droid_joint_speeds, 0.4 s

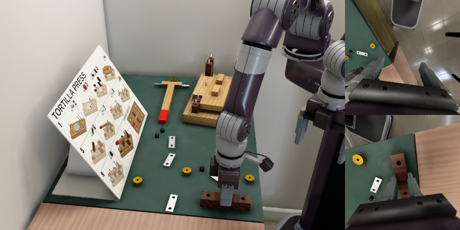R joints -7 51 26 78 0 26 62, 492 -139 894, 0 0 -100, 82 58 0, 29. L joints -31 11 33 105 0 32 31, 350 15 1056, 0 0 -100, 0 100 0, 94. Torso joints 821. Base. Camera 1078 224 1602, -60 -57 -56, -68 73 -1

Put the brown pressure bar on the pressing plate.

[0.15, -0.50, 0.15, 0.48, 0.00, -0.14, -0.45, 0.99, 0.00, 0.00, 0.00, 0.00, 0.00, 0.00, 0.00, 0.00, 0.000, 0.000, 0.000, 0.000]
